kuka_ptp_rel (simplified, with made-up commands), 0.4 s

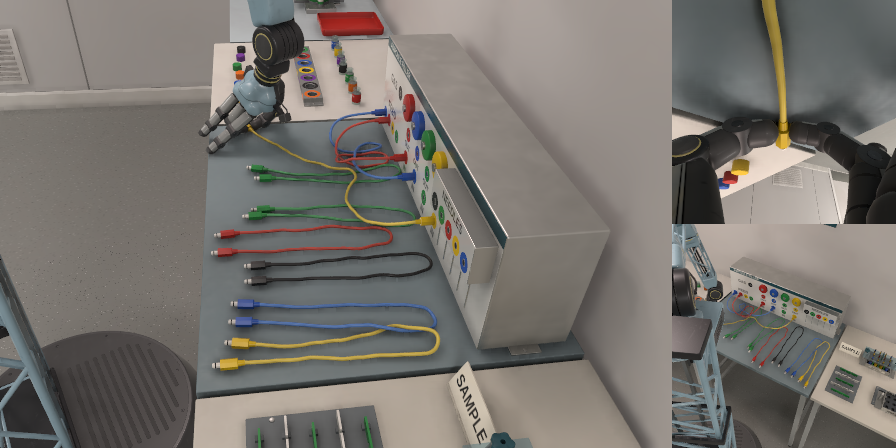R joints -19 79 -16 103 -88 -41 -85, 566 149 855, -11 41 -91, -99 -14 6, 9, tips 0 -18 156, 30 124 157, 0 14 160, -30 106 171. Torso joints 858. Camera 35 -1026 1566, 44 65 -62, 84 -54 3

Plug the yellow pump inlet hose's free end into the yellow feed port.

PTP_REL {A1 -0.13, A2 -0.94, A3 -0.25, A4 0.80, A5 -0.35, A6 -0.17, A7 0.23}
GRIP(0.2)
